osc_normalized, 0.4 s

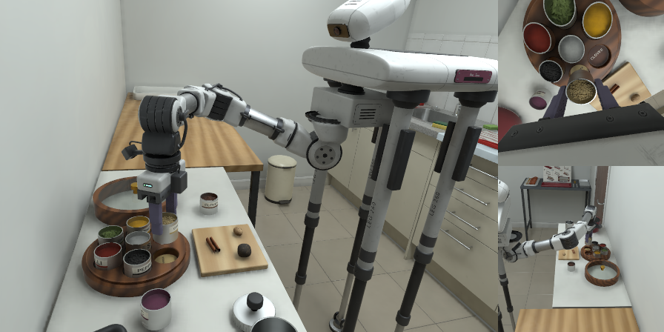R 748 203 112, -1 0 -100, -59 -81 1, 51. Base. Camera 827 805 485, -37 -85 -38, -93 37 7

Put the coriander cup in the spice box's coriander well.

[0.008, 0.022, -0.025, 0.000, 0.000, 0.000, 0.18, 0.000, 0.000, 0.000]
